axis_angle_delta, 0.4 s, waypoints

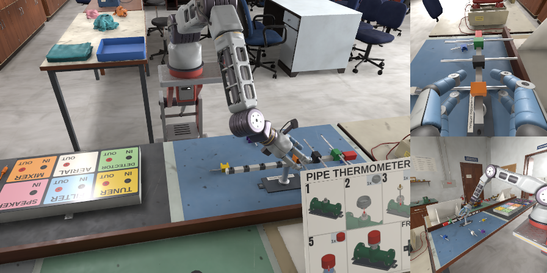R 845 292 73, -2 78 -63, 100 1 -2, 42, tips 18 -29 147, 18 29 147, -18 27 145, -18 -26 145. Base. Camera 1507 -142 681, -80 14 -59, 18 98 0

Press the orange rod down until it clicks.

position: 0.1 -1.3 1.6; gripper: 4.2; thumb: 0.0 0.0 0.0; index: 0.0 0.0 0.0; middle: 0.0 0.2 0.1; ring: 0.0 -0.2 0.1
base: 0.0 0.0 0.0
